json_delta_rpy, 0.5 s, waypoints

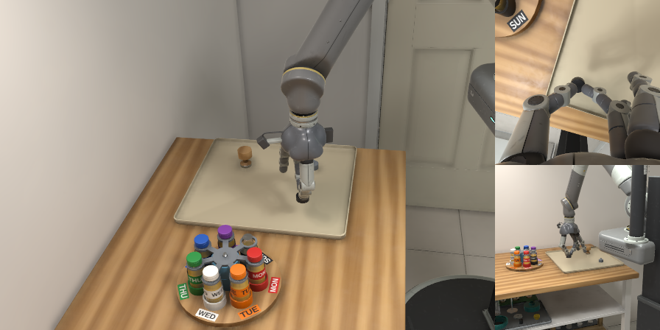R 560 48 95, 3 2 -100, 8 -100 -1, 7, tips 0 -13 176, 30 97 175, 0 18 179, -30 98 175. Camera 649 1055 864, 3 -82 -57, -100 2 -8

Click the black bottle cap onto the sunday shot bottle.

{"arm": {"position": {"x": 69.8, "y": 85.7, "z": 45.6}, "rotation": {"roll": -0.2, "pitch": 0.1, "yaw": 5.8}, "grip": 0.00, "thumb": {"thumb_x": 0.0, "thumb_y": 17.1, "thumb_z": -8.0}, "index": {"index_x": 0.0, "index_y": -2.2, "index_z": 1.0}, "middle": {"middle_x": 0.0, "middle_y": -27.5, "middle_z": -12.3}, "ring": {"ring_x": 0.0, "ring_y": -3.2, "ring_z": 0.6}}}
